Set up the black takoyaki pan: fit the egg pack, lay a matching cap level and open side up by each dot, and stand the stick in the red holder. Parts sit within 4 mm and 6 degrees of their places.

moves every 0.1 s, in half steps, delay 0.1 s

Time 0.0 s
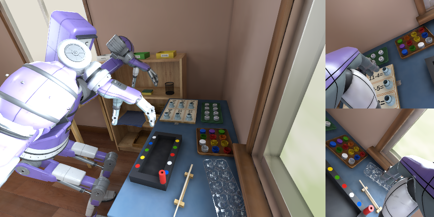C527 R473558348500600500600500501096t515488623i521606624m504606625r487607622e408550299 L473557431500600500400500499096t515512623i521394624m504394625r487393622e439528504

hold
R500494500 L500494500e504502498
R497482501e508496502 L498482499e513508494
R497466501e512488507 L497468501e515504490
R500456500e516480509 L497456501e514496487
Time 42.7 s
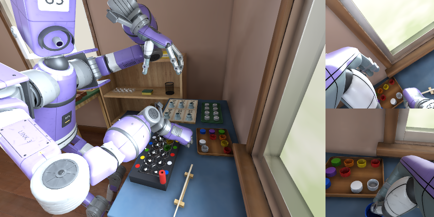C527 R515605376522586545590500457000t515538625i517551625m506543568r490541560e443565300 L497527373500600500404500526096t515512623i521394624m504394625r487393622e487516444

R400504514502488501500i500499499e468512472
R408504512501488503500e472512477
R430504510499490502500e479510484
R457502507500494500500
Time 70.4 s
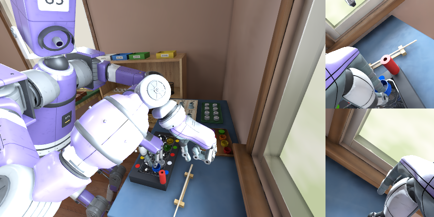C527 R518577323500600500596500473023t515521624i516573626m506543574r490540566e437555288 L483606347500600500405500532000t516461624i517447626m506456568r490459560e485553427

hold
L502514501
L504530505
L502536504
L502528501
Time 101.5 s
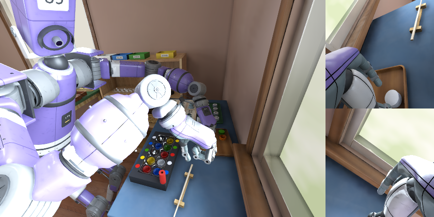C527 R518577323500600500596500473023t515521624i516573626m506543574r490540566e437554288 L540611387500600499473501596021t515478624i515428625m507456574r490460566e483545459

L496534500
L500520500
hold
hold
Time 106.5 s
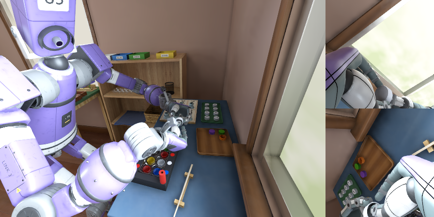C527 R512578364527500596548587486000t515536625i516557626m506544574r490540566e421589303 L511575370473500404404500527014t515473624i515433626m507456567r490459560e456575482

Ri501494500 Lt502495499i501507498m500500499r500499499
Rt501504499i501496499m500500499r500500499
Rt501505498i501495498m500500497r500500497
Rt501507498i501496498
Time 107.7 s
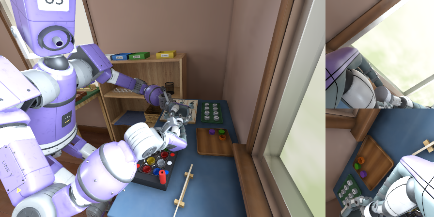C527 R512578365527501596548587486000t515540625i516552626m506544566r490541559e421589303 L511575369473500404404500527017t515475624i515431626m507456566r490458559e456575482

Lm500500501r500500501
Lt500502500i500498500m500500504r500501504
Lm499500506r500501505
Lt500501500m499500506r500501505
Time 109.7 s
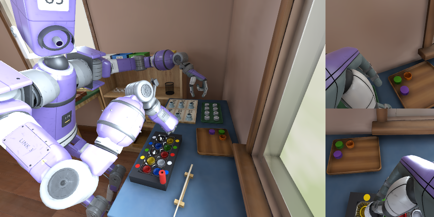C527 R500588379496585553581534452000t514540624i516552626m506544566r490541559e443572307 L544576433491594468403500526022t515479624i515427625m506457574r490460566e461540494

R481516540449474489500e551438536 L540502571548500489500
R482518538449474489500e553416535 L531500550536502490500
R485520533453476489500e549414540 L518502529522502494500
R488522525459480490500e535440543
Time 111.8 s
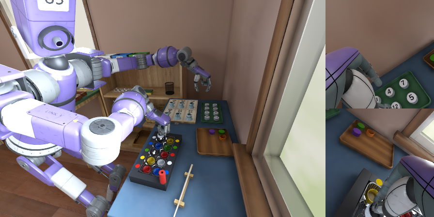C527 R494605391500600500594500467000t514539624i516552626m506544566r490541559e457556324 L553576449500600500404500527022t515479624i515427625m506457574r490460566e464537491

R499532502
R497536501
R500528500501500498500
R500518500t502506498
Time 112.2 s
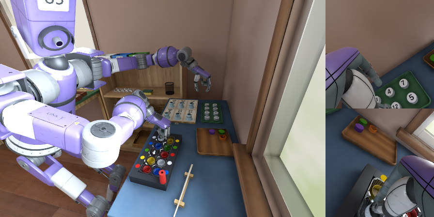C527 R493611391500600500594500467000t514539624i516552626m506544566r490541559e456559325 L553576449500600500404500527022t515479624i515427625m506457574r490460566e464537491

hold
R500500500
hold
Rt501505499i501496499
Rt500502500i500499500
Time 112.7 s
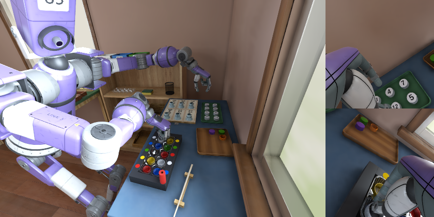C527 R493613391500600500594500467000t515539624i517552626m506544566r490541559e456560325 L553576449500600500404500527022t515479624i515427625m506457574r490460566e464537491

R500502500t500499500i500501500
Rt500499500
R500500500t500498500i500502500
R500496500t500498499i499506500
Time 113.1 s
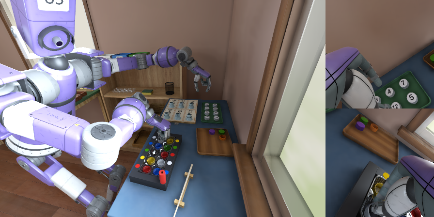C527 R493613391500600500594500467000t514537625i517551626m506544566r490541559e456560325 L553576449500600500404500527022t515479624i515427625m506457574r490460566e464537491

R497494501t500495499i498511500m500500501r500500501
R497490501t501495499i498515500m500500504r500499504
R496486502t501498500i500507499m500500506r500499505
R491482504i500502499m500500505r500499505
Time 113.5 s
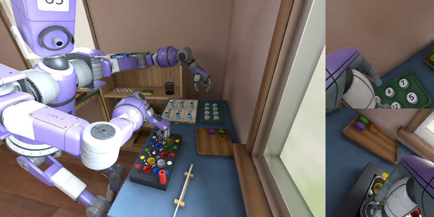C527 R493612391500600500594500467004t514533624i516559626m506544568r490541560e456560325 L553576449500600500404500527022t515479624i515427625m506457574r490460566e464537491

R483484506i500498500m500499503e505490503
R485494505t500501500m500500502
R491508504r500500501
R497516501i500499500
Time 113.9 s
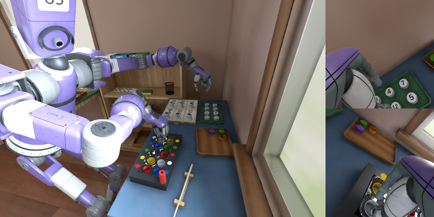C527 R491609392500600500594500467004t515533624i516561625m506543573r490540565e457559325 L553577449500600500404500527022t515479624i515427625m506457574r490460566e464537491

R500516500m500500501
hold
hold
hold
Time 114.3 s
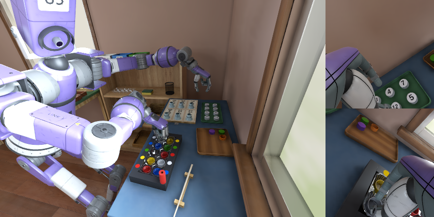C527 R490611392500600500594500467004t515533624i516560626m506543574r490540566e456560325 L553576449500600500404500527022t515479624i515427625m506457574r490460566e464537491

R500478500 L505508484501492498500i500501500
R500454496 L512518468501482498500
R503428483e508462482 L517530447500474500500
R504416465e510438467 L521538436500468500500
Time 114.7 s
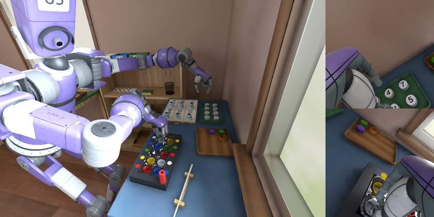C527 R490607392500600500594500467004t515533624i516560626m506543574r490540566e457558325 L554578446500600500402500521021t515479624i515428625m506457574r490460566e466538490

R508418442e504426445 L523540428500464500500
R510436423e489442427 L523540428500464500500
R512452408e474464413 L523540428500464500500
R513462401e464472410 L523540428500464500500
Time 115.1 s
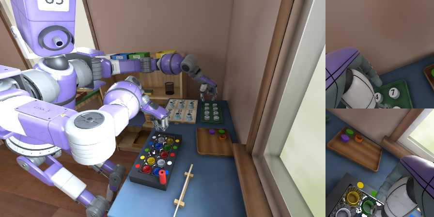C527 R492591382501600500594500467004t515533624i516560626m506543574r490540566e457546315 L558586432500600500400500497021t515479624i515428625m506457574r490460566e474542479

R511468400e458476413 L522540430500464500500
R511468400e451476416 L524538431501464498500
R511470405e447482423 L523542432501464498500
R514472409e447480432 L521546436500464500500
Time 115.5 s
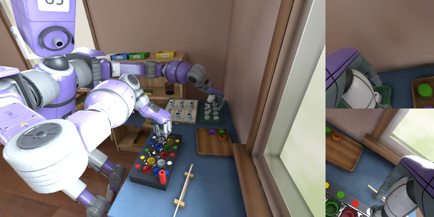C527 R494584361500600500594500467004t515533624i516560626m506543574r490540566e448541296 L563594417500600499404500472021t515479624i515428625m506457574r490460566e483546462

R509480432 L517552447500464500500
R504486456 L511556460500468500500
R503492479 L507550476501474498500
R502498492 L504534489501482498500
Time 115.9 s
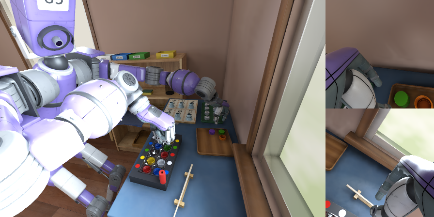C527 R495579346500600501594500467004t515533624i516560626m506543574r490540566e439538286 L566605406500600499414499449021t515479624i515428625m506457574r490460566e486550442

L502518497
L500506500500498500500
hold
hold
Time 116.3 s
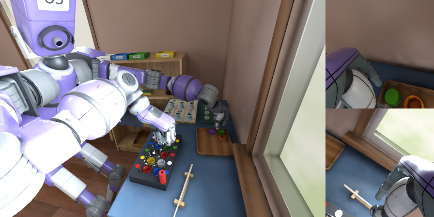C527 R496579345500600500594500467004t515533624i516560626m506543574r490540566e439538285 L567609404500600500419500442021t515479624i515428625m506457574r490460566e486552436

L507516495
L514532492
R500500500 L510538490
L505532496
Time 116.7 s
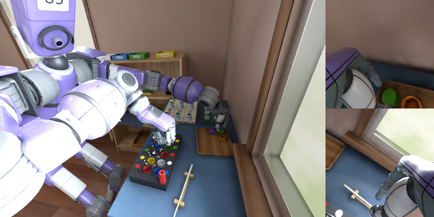C527 R496579345500600500594500467004t515533624i516560626m506543574r490540566e439538285 L568612404500600500419500442021t515479624i515428625m506457574r490460566e486553432

L500520500
L500508500
hold
hold
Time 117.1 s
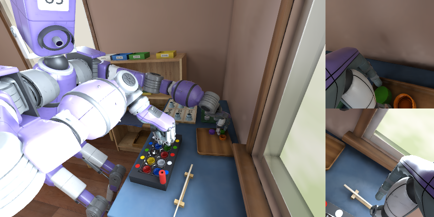C527 R496579345500600500594500467004t515533624i516560626m506543574r490540566e439538285 L568617403500600500419500442021t515479624i515428625m506457574r490460566e485554429

Ri500499500 Lt500497500i500503500
Lt500495500i500505500
Li500505500
Lt500496500i500505500
Lt500501500i500501500
Lt500496499i500505499r500500499
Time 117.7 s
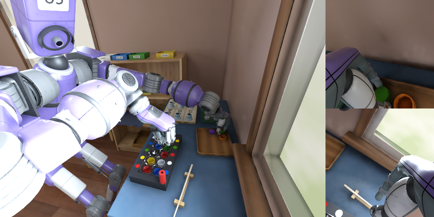C527 R496579345500600500594500467003t515533624i516559626m506543574r490540566e439538285 L568617403500600500419500442015t515475625i515432626m506457574r490460566e485554429

R500500500502500501500 L500498500t501494499i501506499m500500497r500500497
R505496499510502499500 L500478500t501493499
R512490495520504498500 L497454498499500502500i501506499m500500497r500500497
R519484490533504496500 L485434489489496507500m500500497r500500497
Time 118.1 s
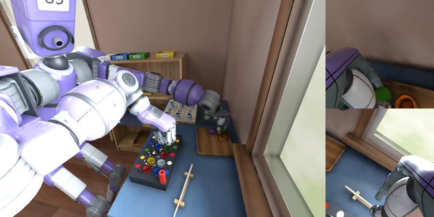C527 R496579345501600505594501466003t515533624i516559626m506543574r490540566e438538285 L569614403500600500419500442014t515474624i516433626m506457571r490460563e485554430

R525480489544506495500 L472426481476492514500m500500497e508466542
R529478489550508494500 L458428473463490520500m500500497r500499498
R529478489550508494500 L447438467455488525500
R529478489551506492500 L443446463451486529500
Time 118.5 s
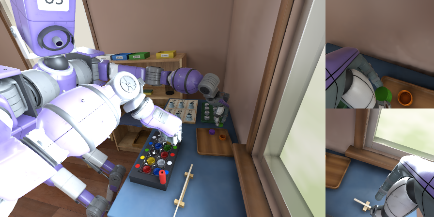C527 R502574344505594535593508463003t515533624i516559626m506543574r490540566e431541279 L561600398490598481423481439014t515474624i516433626m506457568r490459560e487548438

R529480489552506493500e458518476 L441450462451486529500
R527482493550508494500 L440450463451488529500
R527482497550508494500 L440450463451488529500
R524486502550508494500 L439454462451486529500
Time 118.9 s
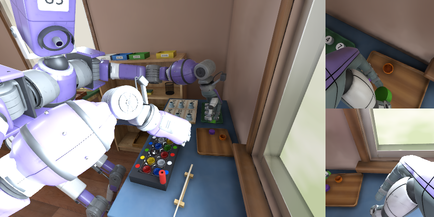C527 R508569344512575565591517463003t515533624i516559626m506543574r490540566e423545275 L549588389476582448436446445014t515474624i516433626m506457567r490459560e486548447

R523490504551508492500 L438454460449486528500e486524536
R519494511550506494500 L440454461449486528500e484526535
R517498514550506494500 L440454461451486529500e482530531
R516500521550508494500 L438456460451486529500
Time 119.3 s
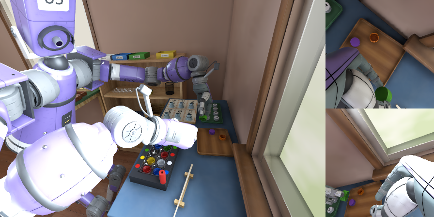C527 R513566346518547586591526467003t515533624i516559626m506543574r490540566e418552274 L536577380469553421454419463014t515474624i516433626m506457567r490459560e483553454

R514502524550508494500 L437454457449486528500
R511502529550508494500 L437456457449488528500
R508506530544506495500 L443460463454488527500
R507506525533504496500 L457470471465492521500
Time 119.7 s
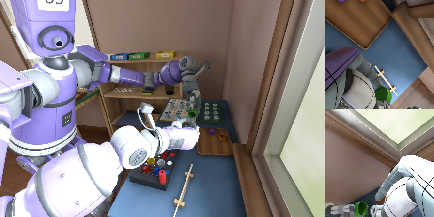C527 R516565352525513596590532472003t515533624i516559626m506543574r490540566e416561276 L523567371471517406474404491014t515474624i516433626m506457567r490459560e478562460

R504504516521504496500 L470478480476494514500
R501500505510502499500 L485490489487498506500
hold
R500500500500500500500
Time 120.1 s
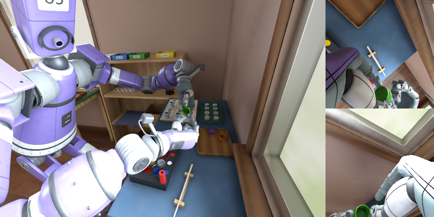C527 R517565354527500596591534475003t515533624i516559626m506543574r490540566e416567279 L517562367474500404483402504014t515474624i516433626m506457567r490459560e475568461

hold
hold
R509494517
R514488531e528502516
R516490537497502501500
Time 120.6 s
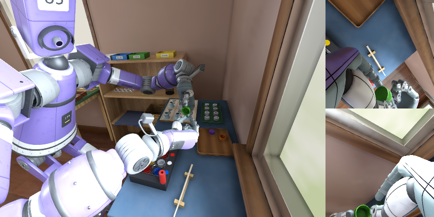C527 R517565355527500596591534475003t515533624i516559626m506543574r490540566e417567280 L517562367473500404483402505014t515474624i516433626m506457567r490459560e475568461

R512496532
R505498519500500500500
hold
R500500500
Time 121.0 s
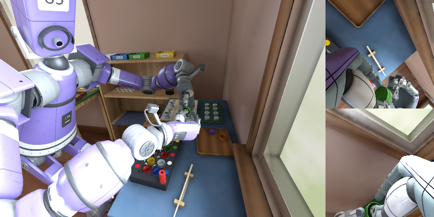C527 R520563362527501596590534474003t515533624i516559626m506543574r490540566e422569283 L518562367473500404483402505014t515474624i516433626m506457567r490459560e475568461

hold
Rt500502500i500497500
Rt500504500i501495500
Rt500504500i501495500
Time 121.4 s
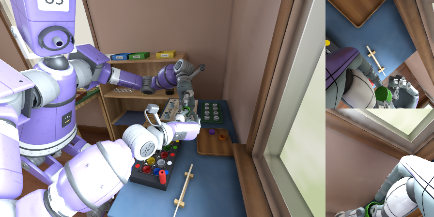C527 R520563362527501596590534474002t515534624i516558626m506543574r490540566e422569283 L518562367473500404483402505014t515474624i516433626m506457567r490459560e475568461

Rt500504500i501494500
Rt500504500i500495500
Rt500505500
Rt500503499i500496499m500500499
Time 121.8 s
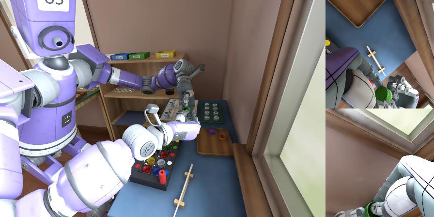C527 R520563362527501596590534474000t515538625i516552626m506543574r490540566e422569283 L518562367473500404483402505014t515474624i516433626m506457567r490459560e475568461

Rt500505498i501494498m500500497r500500497
hold
Rt500507498i501492498m500500497r500500497
Ri501493498m500500497r500500497
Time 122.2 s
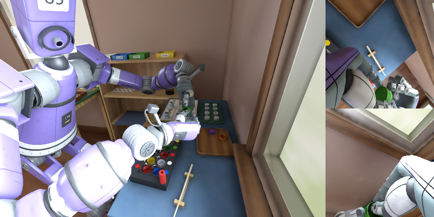C527 R520563362527501596590534474000t515538624i517551626m506543572r490540563e422569283 L518562367473500404483402505014t515474624i516433626m506457567r490459560e475568461

Rm500500497 Lt501496499i500505499m500499499r500500499
Rt501507498m500500497r500501498 Lt500499500i500502500m500500499
Lt500501500i500499500m500501500r500500501
Lt500501500i500499500m500501501r500500501
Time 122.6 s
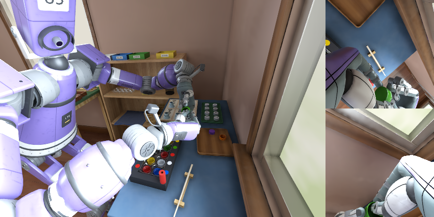C527 R520563362527501596590534474000t515538625i517550625m506544568r490541560e422569283 L517562367473500404483402505015t515474625i515433626m506456566r490459559e475568461

Rm500501499r500501498 Lt500502500i500498500
Lt500503500i500497500
Lt500504500i500495500m500500501r500500501
Lm500500504r500501503
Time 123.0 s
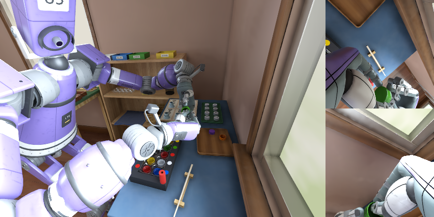C527 R520563362527501596590534474000t515538625i517550625m506544567r490542559e422569283 L518562367473500404483402505018t515477625i515430626m506457567r490459560e475568461

Li500498500m500500505r500501504
Lm500499505r500501504
R499500497 L502500504r500500503
R492504482 L507500525
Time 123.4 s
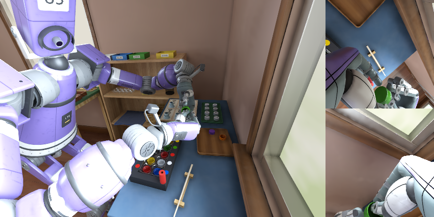C527 R520563362527501596590534474000t515538625i517550625m506544567r490542558e422569283 L518562367473500404483402505022t515479624i515427626m506457573r490460565e475568461

R483508469497500501500 L514502547501502498500m500500501
R475512476480498502500 L524504567511512485500
R472516493460494505500 L532506576521522471500
R468522507448492507500 L537506577526528462500
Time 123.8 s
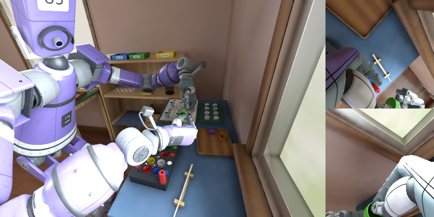C527 R516566357526510596590533472000t515538625i517550625m506544567r490542558e418567280 L521563378468507405476403501023t515479624i515427626m506457574r490460566e474566465

R464528514443492506500 L536510574527532460500
R461532519443490506500e521466496 L536508574530532460500
R460532521442490508500 L535508576531532458500
R462530522442492508500 L534508573529532457500
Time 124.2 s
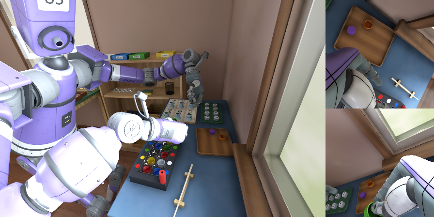C527 R508573360519548586591525466000t515538625i517550625m506544567r490542558e420560278 L529566394455536418449415491023t515479624i515427626m506457574r490460566e477557467

R462532522443492506500 L534510573528532459500
R462532522443490506500 L534510573528532459500
R461534524442490508500 L532510572531532458500
R461534524440492507500e563474543 L532510572531532458500
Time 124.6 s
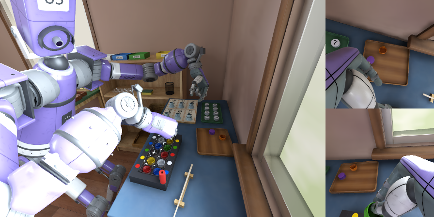C527 R500581364511579560592515463000t515538625i517550625m506544567r490542558e428556281 L536569410453564440424436491023t515479624i515427626m506457574r490460566e478551470

R461536524440492507500t501508498i501495499e565474551 L531510571528532459500
R465536524443492506500e565476559 L530512573528532459500
R468538523445492507500 L530512573528532459500
R476536518450494506500 L530512573531532458500e474492541
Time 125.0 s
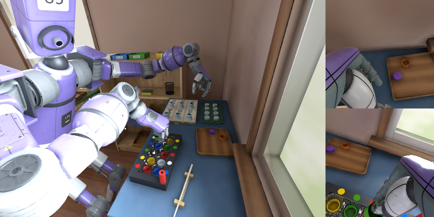C527 R492589367504597524593505465000t515538625i517551625m506544567r490542558e441551291 L543572426465587466407463500023t515479624i515427626m506457574r490460566e475548475

R483534513460494505500 L528512572530532460500
R483546509476496505500 L526512571528532459500
R484556507 L525514565526530462500
R488556505 L519510550521522471500
